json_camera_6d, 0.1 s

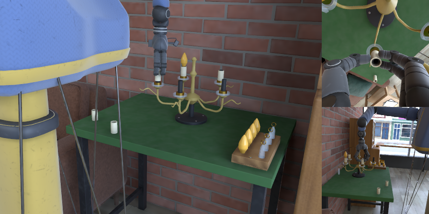R -11 -146 1441, -4 96 26, 9 26 -96, 19, tips 0 -23 159, 15 16 160, -15 20 161. Base. Camera 520, 2 -95 -32
{"arm": {"position": [-0.011, -0.146, 1.441], "rotation": [0.995, 0.016, 0.094, 0.087, 0.262, -0.961], "gripper": 0.019, "thumb": [0.000, -0.023, 0.159], "index": [0.015, 0.016, 0.160], "middle": [-0.015, 0.020, 0.161]}, "base": [0.000, 0.000, 0.000]}

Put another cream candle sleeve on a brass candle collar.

{"arm": {"position": [-0.011, -0.168, 1.432], "rotation": [0.995, 0.016, 0.094, 0.087, 0.261, -0.962], "gripper": 0.031, "thumb": [0.000, -0.031, 0.159], "index": [0.015, 0.026, 0.160], "middle": [-0.015, 0.028, 0.160]}, "base": [0.000, 0.000, 0.000]}
